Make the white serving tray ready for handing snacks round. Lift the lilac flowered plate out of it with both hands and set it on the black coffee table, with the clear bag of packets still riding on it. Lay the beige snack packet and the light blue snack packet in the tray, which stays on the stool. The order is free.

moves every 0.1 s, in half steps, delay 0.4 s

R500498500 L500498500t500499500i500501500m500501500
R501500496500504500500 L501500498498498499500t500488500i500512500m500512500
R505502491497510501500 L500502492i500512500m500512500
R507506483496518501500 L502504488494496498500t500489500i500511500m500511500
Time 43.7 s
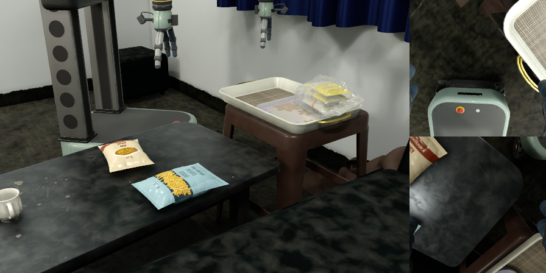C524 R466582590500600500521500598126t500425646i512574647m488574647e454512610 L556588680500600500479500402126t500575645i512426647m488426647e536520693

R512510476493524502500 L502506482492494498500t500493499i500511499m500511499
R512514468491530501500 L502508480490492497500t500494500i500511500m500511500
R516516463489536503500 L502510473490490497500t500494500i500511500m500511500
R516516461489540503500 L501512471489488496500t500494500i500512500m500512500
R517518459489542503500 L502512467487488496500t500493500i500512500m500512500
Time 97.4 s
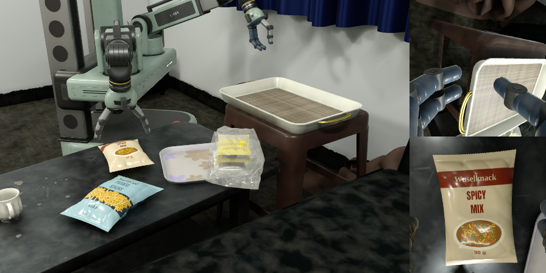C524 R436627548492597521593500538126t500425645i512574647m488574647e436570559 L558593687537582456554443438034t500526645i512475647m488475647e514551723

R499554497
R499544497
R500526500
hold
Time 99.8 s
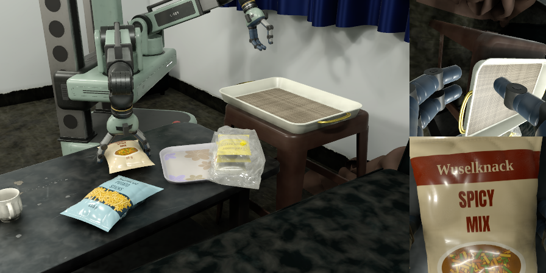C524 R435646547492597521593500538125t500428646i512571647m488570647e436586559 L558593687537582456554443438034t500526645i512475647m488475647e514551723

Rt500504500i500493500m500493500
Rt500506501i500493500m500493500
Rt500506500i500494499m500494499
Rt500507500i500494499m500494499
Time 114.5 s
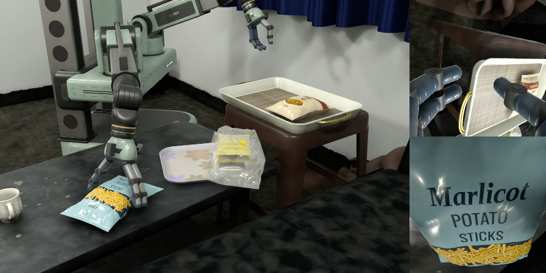C524 R440645486484594469585497447126t500417642i512585642m488585642e445587529 L558593687537582456554443438034t500526645i512475647m488475647e514551723

Rt500500499i500492503m500492503
Rt500502501i500489505m500488505
Ri500491503m500490504
Rt500502501i500491503m500490503
Ri500493502m500493502
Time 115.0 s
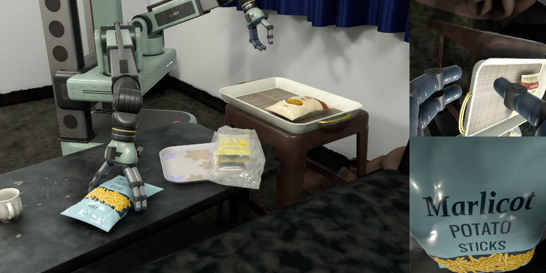C524 R440646486484594469585497447126t500419642i512583643m488582643e445588529 L558593687537582456554443438034t500526645i512475647m488475647e514551723

Ri500493502m500494501
Rt500503501i500494501m500494501
R499498502t500504501i500495500m500494500
Rt500505502i500495500m500494500
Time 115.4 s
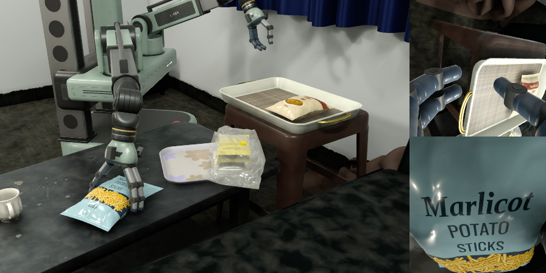C524 R440646486484594468585497447126t500420643i512572647m488570647e445588529 L558593687537582456554443438034t500526645i512475647m488475647e514551723

Rt500505502i500495500m500494500
Rt500506502i500494500m500494500
Ri500494500m500494500
Rt500504501i500494500m500494500
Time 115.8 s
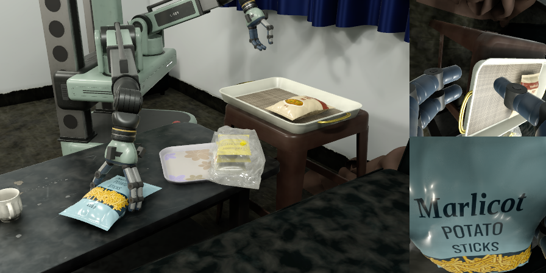C524 R440646486484594468585497447123t500424644i512565648m488563648e445588529 L558593687537582456554443438034t500526645i512475647m488475647e514551723

Rt500504500i500494499m500494499
Rt500504500i500494499m500494499
Rt500505500i500494499m500494499
Rt500507501i500495500
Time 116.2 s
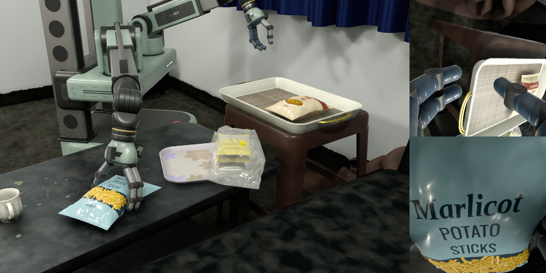C524 R440646486484594468585497447110t500430646i512558648m488557648e445588530 L558593687537582456554443438034t500526645i512475647m488475647e514551723

Rt500508501
Rt500508501
Rt500508500i500498500
Rt500508500
Rt500509499
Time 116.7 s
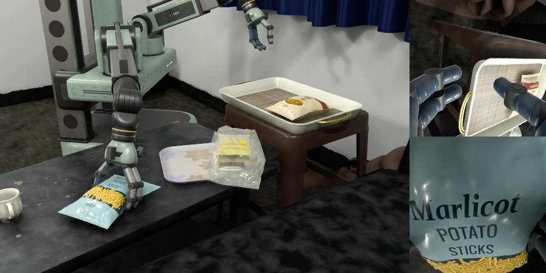C524 R440646486484594469585497447099t500435646i512552647m488552646e445588529 L558593687537582456554443438034t500526645i512475647m488475647e514551723

Rt500508499
hold
Rt500504500
hold
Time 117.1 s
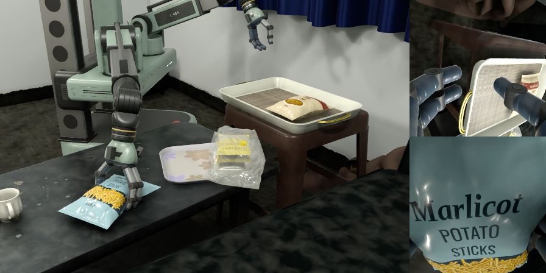C524 R440646486484594469585497447091t500442646i512551647m488552646e445588530 L558593687537582456554443438034t500526645i512475647m488475647e514551723

hold
R500478500
R500460500
R500434500
R500418500
R500410500
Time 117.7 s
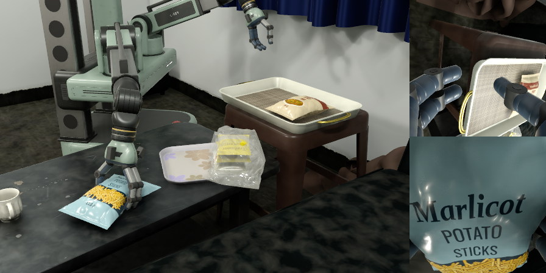C524 R440646486484594469585497447087t500446645i512551647m488552646e445588530 L558593687537582456554443438034t500526645i512475647m488475647e514551723

R502414501
R501440503
R501468503
hold
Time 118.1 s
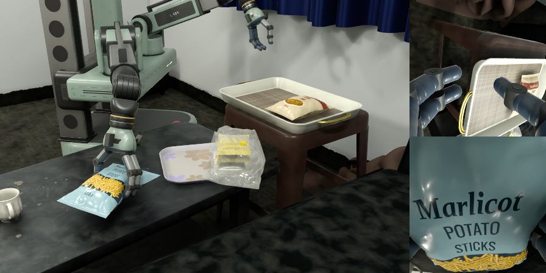C524 R440636486484594468585497447087t500447645i512551647m488552646e445581529 L558593687537582456554443438034t500526645i512475647m488475647e514551723

R500494500
hold
hold
hold
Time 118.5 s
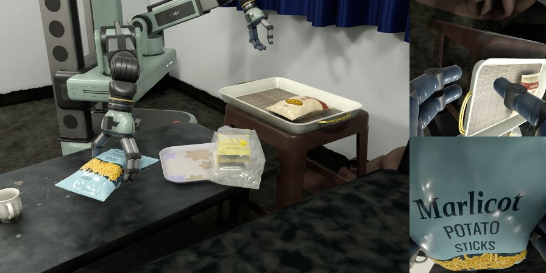C524 R440626486484594468585497447087t500447645i512551647m488552646e445571529 L558593687537582456554443438034t500526645i512475647m488475647e514551723

hold
R499478502
R499456502
R500428506
R503412511
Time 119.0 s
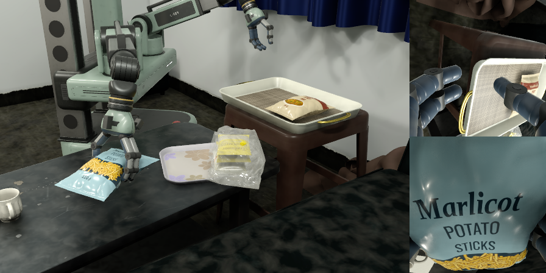C524 R440626486484594469585497447087t500447645i512551647m488552646e445571529 L558593687537582456554443438034t500526645i512475647m488475647e514551723

R516396524500502500500
R533396535501504498500
R554420561501506496500
R573452583503508497500
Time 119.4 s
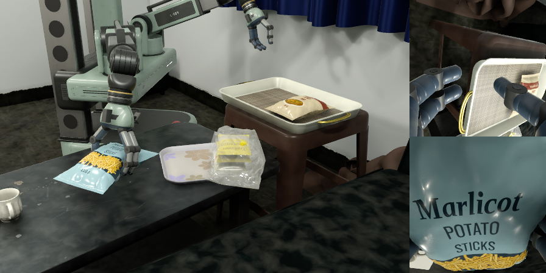C524 R440621486484594468585497447087t500447645i512551647m488552646e445566530 L558593687537582456554443438034t500526645i512475647m488475647e514551723

R580480600503508497500
R584492606503510497500
R584496606504510495500
R584496606504510495500
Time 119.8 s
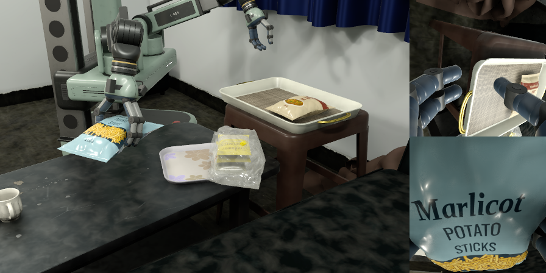C524 R445604491484594469584496446087t500447645i512551647m488552646e449552534 L558593687537582456554443438034t500526645i512475647m488475647e514551723

R584498606506508495500
R584498606506508495500
R584496606506510495500
R584496606504510495500
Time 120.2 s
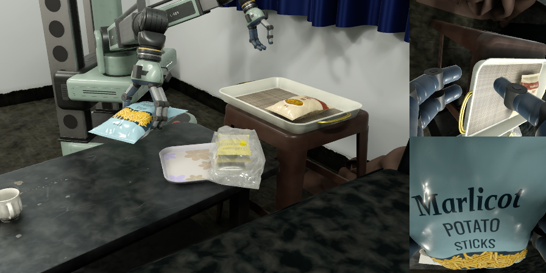C524 R459602509485595471580495441087t500447645i512551647m488552646e460550550 L558593687537582456554443438034t500526645i512475647m488475647e514551723

R584496608504510495500
R584498608504508495500
R584496606504508495500
R584498606504510495500
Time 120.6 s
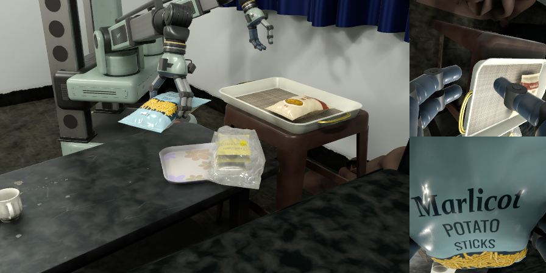C524 R474602527486596474577494437087t500447645i512551647m488552646e471550565 L558593687537582456554443438034t500526645i512475647m488475647e514551723

R585498604503510497500
R587498604503510499500
R587496604502510501500
R587496604502510501500
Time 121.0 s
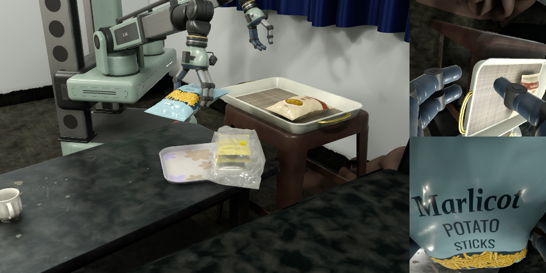C524 R489602546487596477573493432087t500447645i512551647m488552646e483550580 L558593687537582456554443438034t500526645i512475647m488475647e514551723

R587496604502510501500
R587498604502510501500
R588498603502510501500
R588498603500510500500
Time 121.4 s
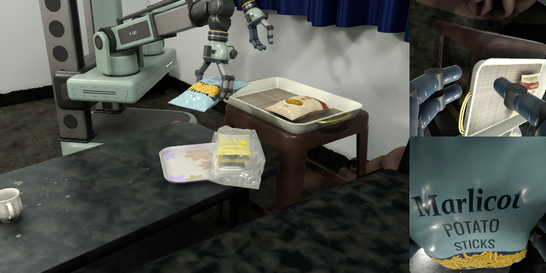C524 R504602564487597478569493428087t500447645i512551647m488552646e495550594 L558593687537582456554443438034t500526645i512475647m488475647e514551723

R588498603500510500500
R587498604499510502500
R587498604501510503500
R587498604502510501500
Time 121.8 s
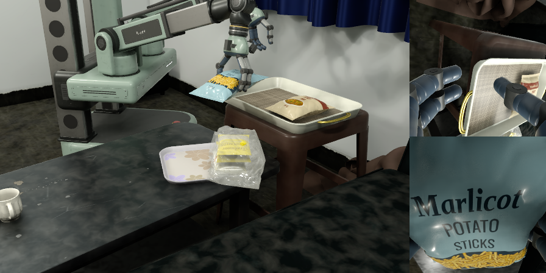C524 R519602582485597480564494424087t500447645i512551647m488552646e509549608 L558593687537582456554443438034t500526645i512475647m488475647e514551723

R588500603502510501500
R584506599500510500500
R573536588500508500500
R556566570500506500500
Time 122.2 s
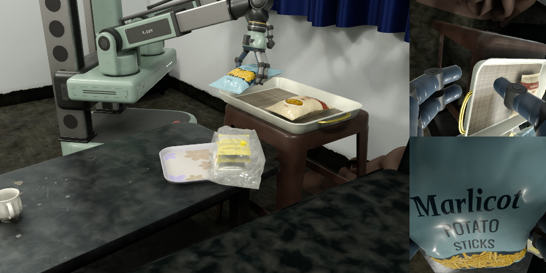C524 R535602600483597480560494420087t500447645i512551647m488552646e524549623 L558593687537582456554443438034t500526645i512475647m488475647e514551723

R533588542
R515590519
R505578506
R500560500
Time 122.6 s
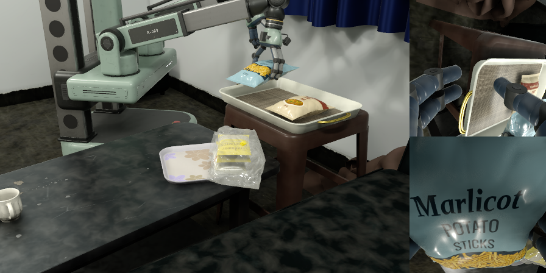C524 R550604617481596481555495416087t500447645i512551647m488552646e538551636 L558593687537582456554443438034t500526645i512475647m488475647e514551723

R500536500
hold
hold
hold
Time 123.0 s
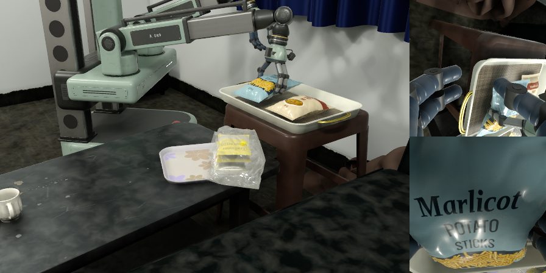C524 R554619623481596482553495416087t500447645i512551647m488552646e542564640 L558593687537582456554443438034t500526645i512475647m488475647e514551723

hold
hold
hold
hold
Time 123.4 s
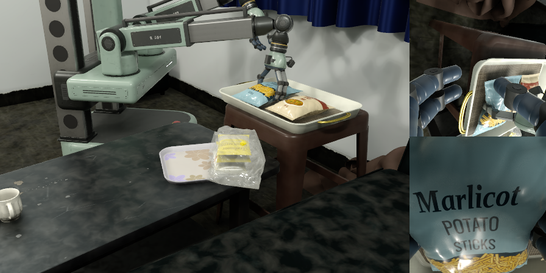C524 R554624623481596482554495416087t500447645i512551647m488552646e542568640 L558593687537582456554443438034t500526645i512475647m488475647e514551723

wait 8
Rt500494501i500510500m500508500
Rt500501503i500508501m500506501
Rt500501503i500507501m500506501
Rt500499502i500506500m500505501
Rt500496501i500506500m500505501
Rt500494500i500507500m500506500
Rt500494500i500506500m500506500
